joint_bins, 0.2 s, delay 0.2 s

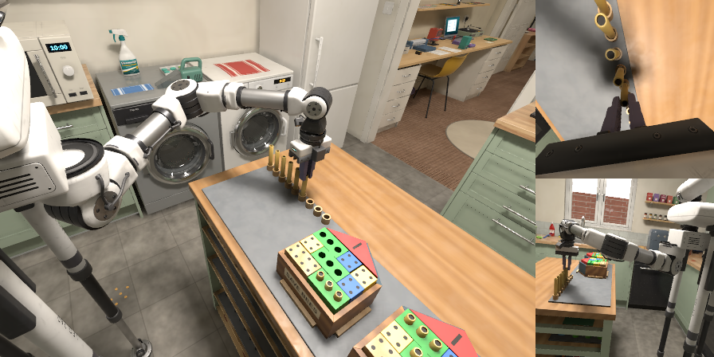R joints -38 103 84 91 77 95 37, 776 -81 108, 0 0 -100, 100 -2 0, 14. Torso joints 607. Base. Camera 316 -536 606, 45 63 -63, 83 -55 4

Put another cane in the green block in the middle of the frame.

130 136 121 120 120 137 131 17 128 128 128 128
